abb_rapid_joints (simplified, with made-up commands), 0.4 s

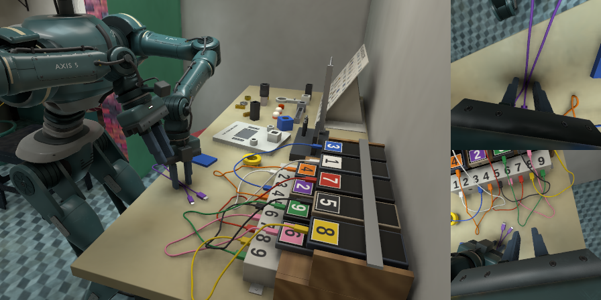R joints 112 63 -107 130 76 -76 69, 427 -232 170, 42 0 -91, 0 -100 0, 24. L joints 88 -1 -107 88 84 -70 57, 397 -96 14, 7 -6 -100, 57 82 -1, 30. Torso joints 348. Base. Camera 751 -797 503, -28 85 -45, 95 31 1
T_ROB_R: MoveAbsJ [112.1,63.0,-106.9,130.4,76.2,-76.3,68.9], v10, fine, tool0;
T_ROB_R: g_MoveTo 24.4;
T_ROB_L: MoveAbsJ [88.3,-1.1,-106.9,88.0,84.4,-69.7,56.5], v10, fine, tool0;
T_ROB_L: g_MoveTo 29.8;
Set_torso [347.9];
Set_base [0.0,0.0,0.0];

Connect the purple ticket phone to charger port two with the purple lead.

T_ROB_R: MoveAbsJ [111.5,61.4,-106.9,128.9,75.7,-76.6,71.1], v20, fine, tool0;
T_ROB_R: g_MoveTo 20.3;
T_ROB_L: MoveAbsJ [88.3,-1.2,-106.8,87.7,84.5,-69.7,56.4], v10, fine, tool0;
T_ROB_L: g_MoveTo 20.9;
Set_base [0.0,0.1,0.0];
